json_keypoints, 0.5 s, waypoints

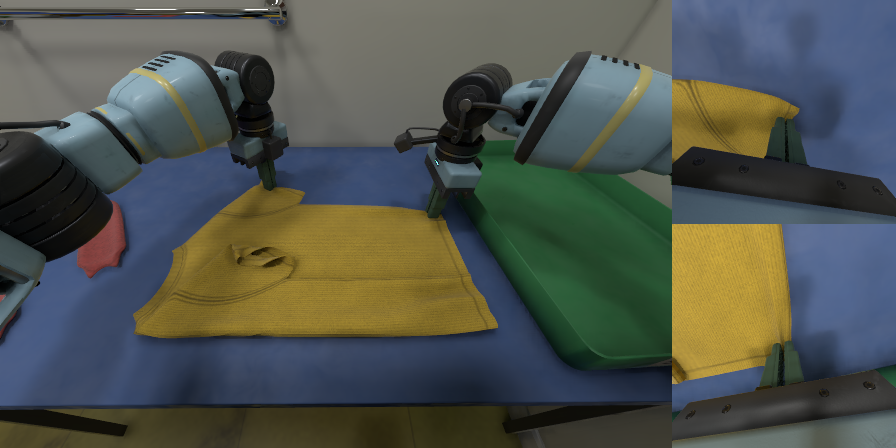R 611 -193 14, 0 0 -100, 100 0 0, 4. L 700 149 15, 0 0 -100, 84 -55 0, 2. Base. Head 0 45. Camera 254 0 332, 71 0 -71, 0 -100 0
{"right": {"points": [611.1, -193.6, 134.4, 599.1, -193.2, 14.4, 623.6, -193.2, 14.5]}, "left": {"points": [700.3, 148.1, 135.2, 709.4, 142.7, 15.2, 691.3, 154.5, 15.3]}, "base": [0.0, 0.0, 0.000], "head": [-0.001, 0.785]}

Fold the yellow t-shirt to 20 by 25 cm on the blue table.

{"right": {"points": [610.6, -193.9, 139.4, 595.1, -194.0, 19.7, 621.7, -194.0, 19.2]}, "left": {"points": [692.6, 148.0, 159.0, 700.5, 143.4, 39.0, 683.7, 154.3, 39.1]}, "head": [-0.003, 0.784]}
